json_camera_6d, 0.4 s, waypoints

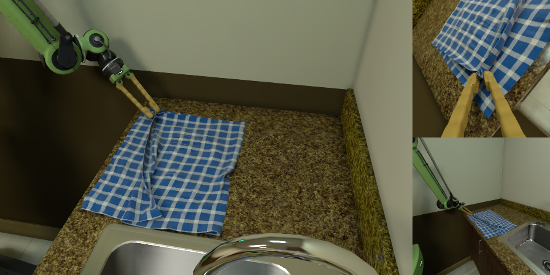R -166 -81 1154, 64 74 19, -69 67 -28, 7. Camera 1555, 0 -81 -59
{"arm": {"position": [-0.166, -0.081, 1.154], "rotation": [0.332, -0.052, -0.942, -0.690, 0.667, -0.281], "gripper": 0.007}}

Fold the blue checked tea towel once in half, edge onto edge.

{"arm": {"position": [-0.157, -0.091, 1.145], "rotation": [0.351, -0.027, -0.936, -0.702, 0.654, -0.282], "gripper": 0.005}}
